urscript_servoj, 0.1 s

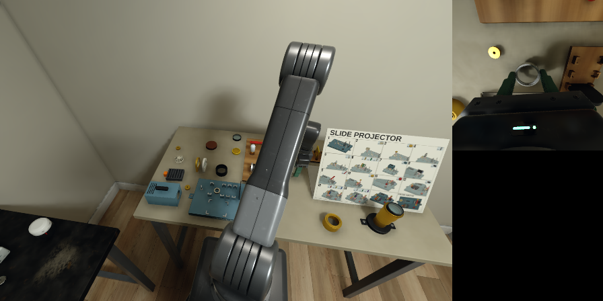R joints 15 57 82 0 41 69, 560 -196 32, 0 1 -100, 99 10 0, 52. Torso joints 526. Base. Camera -87 13 751, 70 12 -70, 17 -99 0
servoj([0.2533, 0.9985, 1.4273, 0.0077, 0.7200, 1.2109])
rq_move(134)
set_torso([0.526])
set_base([0.000, 0.000, 0.0000])

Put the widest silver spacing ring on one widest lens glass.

servoj([0.2576, 0.9214, 1.4551, 0.0071, 0.7709, 1.2071])
rq_move(157)
